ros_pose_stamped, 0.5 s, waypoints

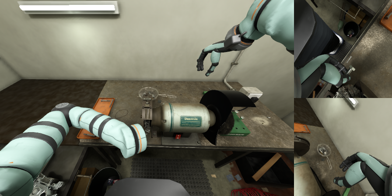R 454 -204 372, 0 0 -100, 95 30 0, 28, tips 13 19 105, 18 59 105, 3 59 106. L 324 48 105, 85 -11 -51, 51 -5 86, 5, tips 15 -30 104, 18 -48 105, 4 -46 104. Base. Head 2 40. Camera 103 2 550, 73 2 -68, 3 -100 0
right_pose: {position: {x: 0.4544, y: -0.2039, z: 0.3717}, orientation: {x: 0.593, y: 0.805, z: 0.000, w: 0.003}}
right_gripper: {position: 0.0280}
right_thumb: {thumb_x: 0.0126, thumb_y: 0.0187, thumb_z: 0.1047}
right_index: {index_x: 0.0176, index_y: 0.0593, index_z: 0.1053}
right_middle: {middle_x: 0.0030, middle_y: 0.0594, middle_z: 0.1055}
left_pose: {position: {x: 0.3239, y: 0.0475, z: 0.1049}, orientation: {x: 0.649, y: 0.580, z: 0.322, w: 0.373}}
left_gripper: {position: 0.0046}
left_thumb: {thumb_x: 0.0151, thumb_y: -0.0298, thumb_z: 0.1040}
left_index: {index_x: 0.0176, index_y: -0.0476, index_z: 0.1049}
left_middle: {middle_x: 0.0036, middle_y: -0.0463, middle_z: 0.1036}
base: {forward: 0.0000, left: 0.0000, turn_left: 0.000}
head: {pan: 0.031, tilt: 0.699}

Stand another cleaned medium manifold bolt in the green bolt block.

right_pose: {position: {x: 0.4542, y: -0.2038, z: 0.3718}, orientation: {x: 0.593, y: 0.805, z: -0.001, w: 0.003}}
right_gripper: {position: 0.0282}
right_thumb: {thumb_x: 0.0129, thumb_y: 0.0189, thumb_z: 0.1047}
right_index: {index_x: 0.0176, index_y: 0.0594, index_z: 0.1053}
right_middle: {middle_x: 0.0030, middle_y: 0.0595, middle_z: 0.1055}
left_pose: {position: {x: 0.3292, y: 0.0891, z: 0.1033}, orientation: {x: 0.622, y: 0.694, z: 0.238, w: 0.274}}
left_gripper: {position: 0.0000}
left_thumb: {thumb_x: 0.0148, thumb_y: -0.0418, thumb_z: 0.1000}
left_index: {index_x: 0.0174, index_y: -0.0402, index_z: 0.1023}
left_middle: {middle_x: 0.0033, middle_y: -0.0422, middle_z: 0.1013}
base: {forward: 0.0000, left: 0.0002, turn_left: 0.000}
